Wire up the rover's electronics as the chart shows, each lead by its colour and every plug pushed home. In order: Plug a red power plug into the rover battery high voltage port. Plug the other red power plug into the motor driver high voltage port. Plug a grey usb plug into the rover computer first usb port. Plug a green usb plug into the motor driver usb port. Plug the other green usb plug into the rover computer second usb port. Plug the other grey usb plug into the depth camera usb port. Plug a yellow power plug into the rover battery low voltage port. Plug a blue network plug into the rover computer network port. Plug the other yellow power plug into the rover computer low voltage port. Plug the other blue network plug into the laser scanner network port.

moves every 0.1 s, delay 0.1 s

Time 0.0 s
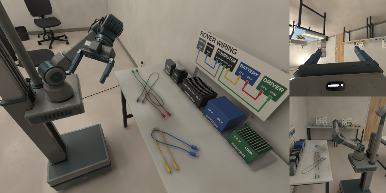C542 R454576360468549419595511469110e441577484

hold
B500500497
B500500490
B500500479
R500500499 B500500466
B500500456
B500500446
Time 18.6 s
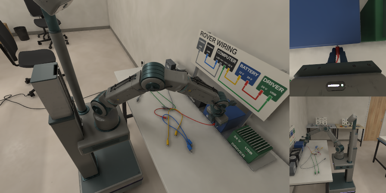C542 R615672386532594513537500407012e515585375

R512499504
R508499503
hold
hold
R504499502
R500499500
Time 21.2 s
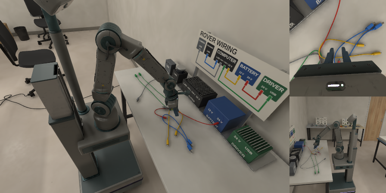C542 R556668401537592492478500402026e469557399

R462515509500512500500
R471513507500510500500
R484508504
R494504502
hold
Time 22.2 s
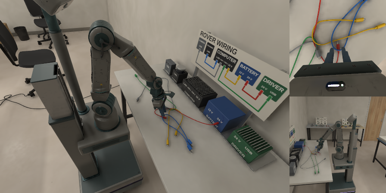C542 R538677407531594487462500407023e462556402

R492522503
R502515499500500500500
R509507496499500498500
R512502495498500496500
R512500495498500495500
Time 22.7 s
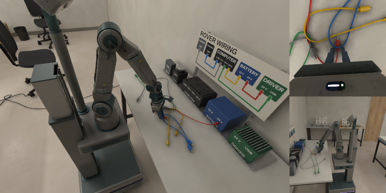C542 R539683406531594487462500408023e469557402

R510500497498500495500
R507501497499500496497
R504502498
R503503499
R501500500
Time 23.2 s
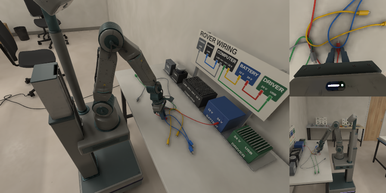C542 R541683405535593486462500407020e470557403

hold
hold
hold
hold
hold
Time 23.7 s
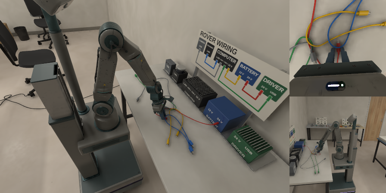C542 R541683405536592486462500407020e470557403

R502500498
R504500496
R504501497
hold
R501502500
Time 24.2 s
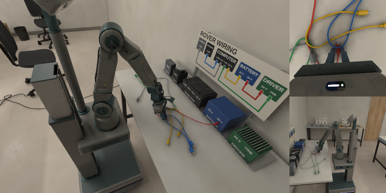C542 R542683404535592486462500408020e471557403

R501502500500500500481
hold
hold
hold
hold
hold
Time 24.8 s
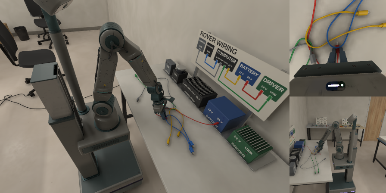C542 R542683404536592486462500408012e471557403

R496500502500500502500
R491498505501500504500
R483497508502500506500
R478496509503500508500
R477495509504500508500
R480492508503499507500
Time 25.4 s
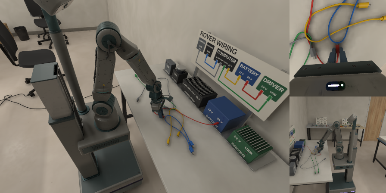C542 R535681408527596488462500408012e465556402

R488484507502497504500
R495474507501494502500
R500463508500491501500
R503456511500489500500
R509455516500488499500
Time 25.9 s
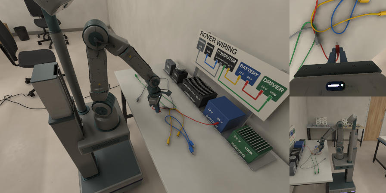C542 R531669412523597493471500404012e450555403

R514458521500488498500
R521465527500488497500
R526470532500487496500
R529474534500487495500
R529476533500489495500
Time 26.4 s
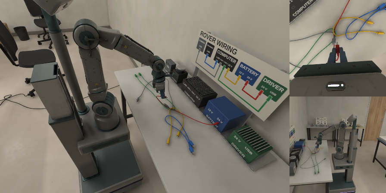C542 R541650424529596498493500400012e449555403

R524481528500491496500
R518486521500493497500
R510492512
hold
hold
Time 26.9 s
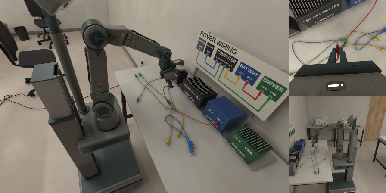C542 R550642435534594502505500400012e454555404

hold
hold
hold
hold
hold
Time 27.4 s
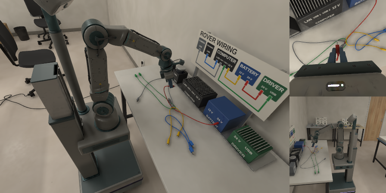C542 R550642435534594502505500400012e454555404

hold
hold
hold
hold
hold
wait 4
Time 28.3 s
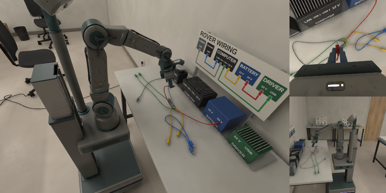C542 R550642435534594502505500400012e454555404

hold
hold
hold
hold
hold
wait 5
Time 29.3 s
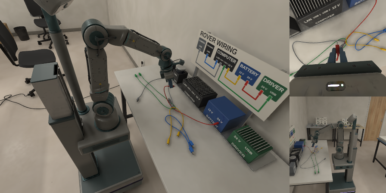C542 R550642435534594502505500400012e454555404

hold
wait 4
R499505513500499500500
R497511528500498500500
R496517542500497499500
R497519549500497499500
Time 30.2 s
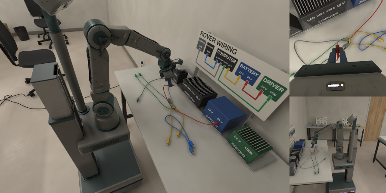C542 R549646445534594502507500400012e458555405

R508519551500497499500
R522517547501497500500
R539511531501496500500
R550504514501496499500
R554498494500496499500
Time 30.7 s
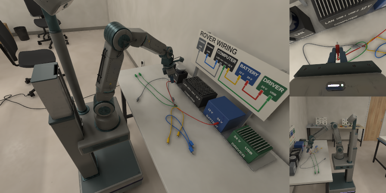C542 R560653463534594504512500401012e476559410

R551495478500496499500
R542491462501497499500e517505483
R532489453501497499500
R526488448500497499500
R524490448500497499500
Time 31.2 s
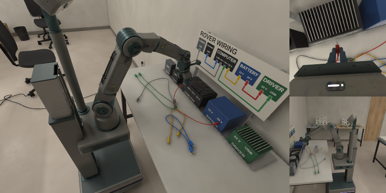C542 R582649447535593507519501402012e488563406

R523494447500497499500
R523498446500497499500
R521504446500497500500
R520509446500497500500
R520511446500497499500
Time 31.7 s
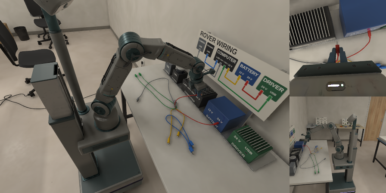C542 R594649417535593509524501403012e492565394

R519513446500497499500e514510473
R519513446500497499500e515512471
R519514446500497499500
R520513447500497499500
R519513447500497500500
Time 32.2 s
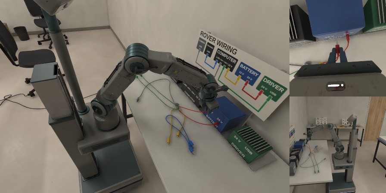C542 R603656390536593512530500405012e499571379

R519513446500497500500
R518514447500497499500
R517516449499497499500
R517518451499498499500
R517520457500498499500
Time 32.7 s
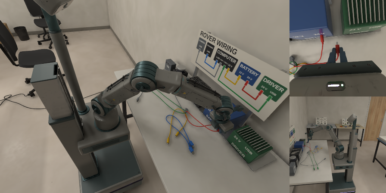C542 R611663365536592513535500406012e506580368

R517522465500498499500
R519518482500498499500
R520514498
R514507505
hold
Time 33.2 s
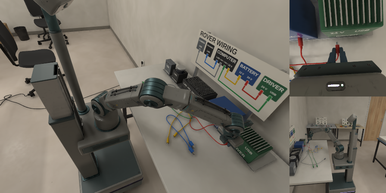C542 R620672354536592514537500407012e515593360

hold
R500499500500500500500
R500500500
hold
hold
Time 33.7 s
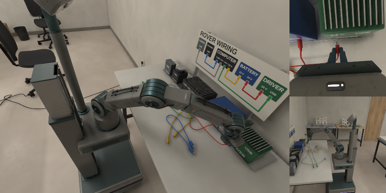C542 R620672354536592514537500407012e516594360

hold
R506500501
R512500502
R513500503
R511500503
R509499503
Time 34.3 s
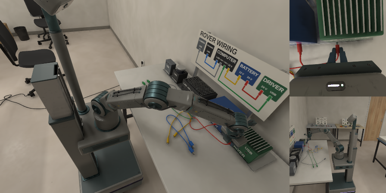C542 R625672355536592515537500407012e518596361

R509500504
R511500504
R513500505
R512500505
hold
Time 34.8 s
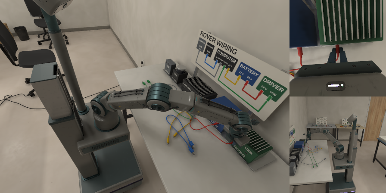C542 R627672356534593514537501407012e522600363

hold
R505500502
R502500501
R501500501
R501500501500500499512
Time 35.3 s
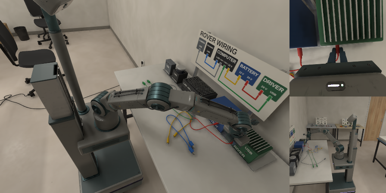C542 R627672356535593514537500407012e522600362

R501500501
R500500500
hold
R498498499
R494489499500501500500
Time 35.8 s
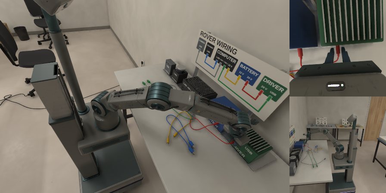C542 R627672356536592514537500407024e521599363

R487479501500504500491
R480477516500512500500e479467512
R475484534500521501500
R472491545500526501500
R471494546500528501500
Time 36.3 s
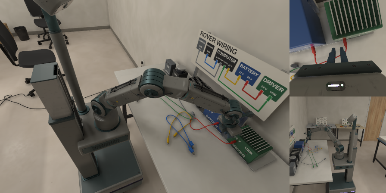C542 R617663367538593505512500401015e511583372

R471497544500528501500
R471498545500528501500
R471499546500529501500
R471499546500529501500
R471500546500528501500
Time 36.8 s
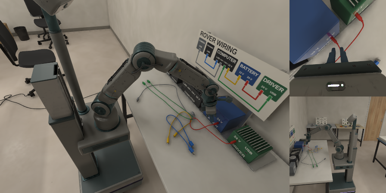C542 R603663391535593487463500407015e503571397

R470500546500528501500
R470501546501528501500
R471503545501529501500
R472507543500528501500
R473511542500527501500e500505525
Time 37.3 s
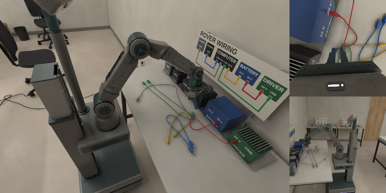C542 R588664414523593473423501436015e498569415

R475518538501526501500
R479523532501524501500
R482523527501520501500
R486519521500516500500
R492510511500509500500
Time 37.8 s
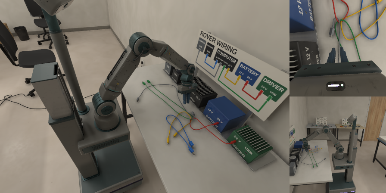C542 R578674430511594467405500469015e500573426

R497504504
hold
hold
hold
R501511500
R502521500
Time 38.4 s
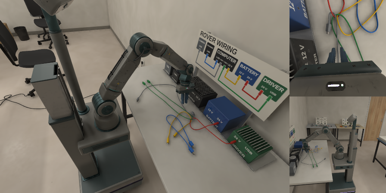C542 R578675431510594467404500472015e501574427

R502523501
R501515500
R500508500
R500503500
hold
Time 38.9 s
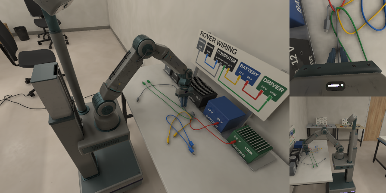C542 R578683431510594467404500472014e504577429

R500500500501501500486
hold
R500500500500500500500
hold
hold
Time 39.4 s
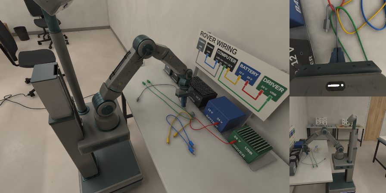C542 R578683432509594467404500472003e504577429

hold
R500488497
R501476493
R501466490
R501464490
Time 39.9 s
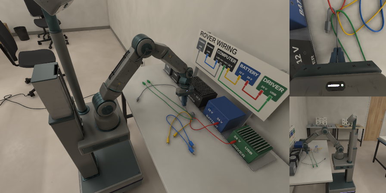C542 R578677430510594467404500472003e501574426

R501464492
R501465494
R500467496
R499468498
R499468499
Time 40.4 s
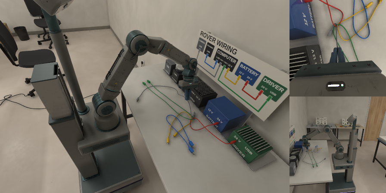C542 R578659427510594467404500472003e495569422

R499470500
R499470500
R499470500
R499469500
R499470501
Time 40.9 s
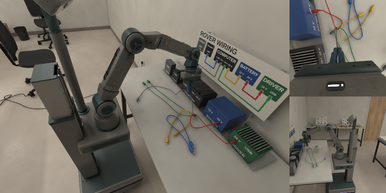C542 R578643426510594467404500472003e490566420

R498471504
R497472506
R496472509
R495474511
R495476513
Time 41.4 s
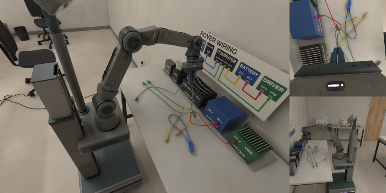C542 R577628429510594467404500472003e488565419

R494477515
R494479515
R495482513
R497488508
hold
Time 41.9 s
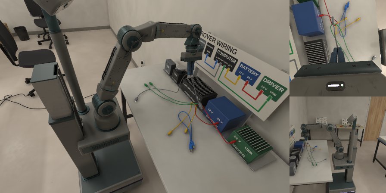C542 R574618436510594467404500472003e487565421

hold
hold
hold
hold
hold
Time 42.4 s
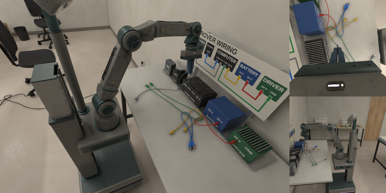C542 R574617437510594467404500472003e487565421

hold
hold
hold
hold
hold
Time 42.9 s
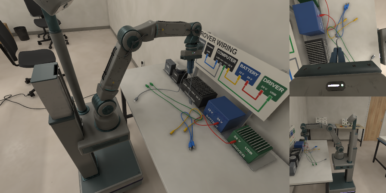C542 R574617436510594467404500472003e487565421

hold
hold
hold
hold
hold
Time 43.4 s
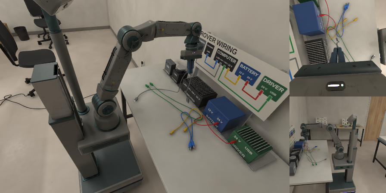C542 R574617436510594467404500472003e487565421

hold
hold
hold
hold
hold
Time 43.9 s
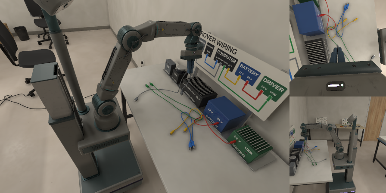C542 R574617436510594467404500472003e487565421

hold
hold
hold
hold
hold
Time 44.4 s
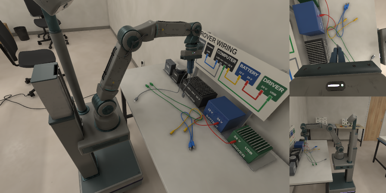C542 R574617436510594467404500472003e487565421

hold
hold
hold
hold
hold
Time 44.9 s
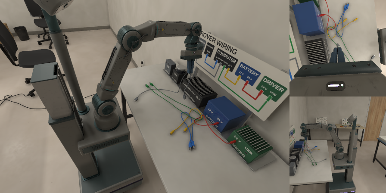C542 R574617436510594467404500472003e487565421

hold
hold
hold
hold
hold
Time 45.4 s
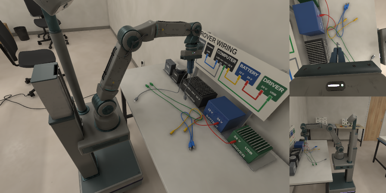C542 R574617436510594467404500472003e487565421

hold
hold
hold
hold
hold
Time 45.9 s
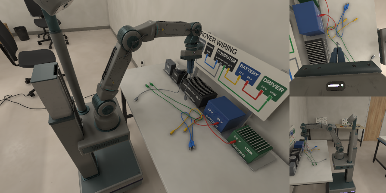C542 R574617436510594467404500472003e487565421

R499512504
R497525508
R496536512
R495538513
R492536519
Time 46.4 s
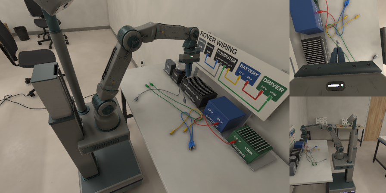C542 R573628440509594467404500472003e487565423

R489529526
R487518531
R486511534e502503510
R486509535
R486510534
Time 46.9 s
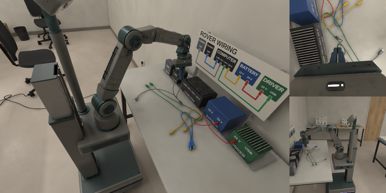C542 R568639453510594467404500472003e488567428

R486512533
R486514533
R487516532
R488519531
R489521529
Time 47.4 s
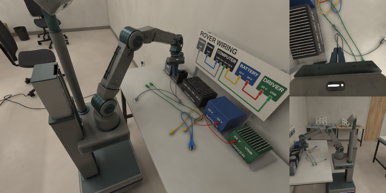C542 R560647472509594467404500472003e489571437

R489523528
R490525527
R490527526
R491528524
R492529523
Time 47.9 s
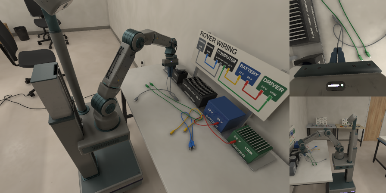C542 R555659486509594467404500472003e491577446

R493530522
R493530521
R493528519
R494527517
R496524515
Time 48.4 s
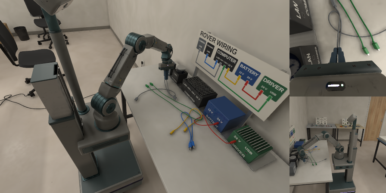C542 R552674496509594467404500472003e494585455

R497520512500500500515
R498512507
hold
hold
R500497500
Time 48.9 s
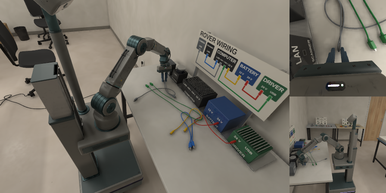C542 R551681501509594467404500472018e495588458

R500487500
R500475500
R500469499
R500472500
R500483500
